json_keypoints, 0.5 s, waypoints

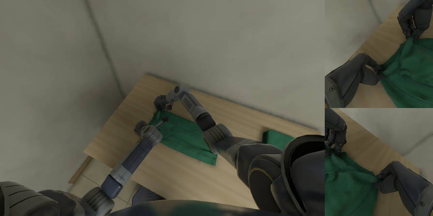R 566 -44 822, -9 5 -99, 50 87 0, 0, tips 16 38 124, 21 50 126, 4 49 126, -13 47 121, -28 49 109. L 426 50 823, 6 -8 -100, -80 -59 0, 0, tips 17 -37 125, 22 -53 126, 9 -52 126, -13 -47 121, -28 -49 109. Base. Camera 105 -8 1547, 55 -6 -83, -11 -99 0
{"right": {"points": [577.1, -50.3, 941.0, 561.4, -52.5, 821.6, 571.4, -35.1, 821.7], "thumb": [15.6, 38.2, 124.2], "index": [21.4, 50.2, 125.6], "middle": [4.2, 48.9, 125.5], "ring": [-12.9, 46.9, 121.4], "little": [-27.9, 49.0, 109.2]}, "left": {"points": [418.8, 59.8, 942.3, 418.0, 44.4, 822.8, 434.5, 56.5, 822.9], "thumb": [16.5, -37.3, 124.6], "index": [21.7, -53.2, 126.5], "middle": [8.7, -52.3, 126.3], "ring": [-13.1, -47.1, 121.3], "little": [-28.0, -48.6, 109.2]}, "base": [0.0, 0.0, 0.000]}

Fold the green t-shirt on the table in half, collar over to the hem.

{"right": {"points": [555.2, -85.6, 990.0, 543.0, -82.2, 870.2, 552.9, -64.8, 871.4], "thumb": [20.5, 77.4, 101.9], "index": [18.3, 26.6, 113.8], "middle": [5.1, 37.9, 119.4], "ring": [-12.9, 47.9, 122.0], "little": [-27.7, 49.5, 109.1]}, "left": {"points": [397.0, 24.2, 992.7, 399.8, 14.6, 872.7, 415.8, 26.5, 873.8], "thumb": [20.9, -77.5, 102.0], "index": [18.6, -27.1, 114.2], "middle": [4.9, -38.6, 118.4], "ring": [-13.0, -46.6, 121.1], "little": [-27.9, -48.6, 109.2]}, "base": [0.0, 0.1, 0.000]}
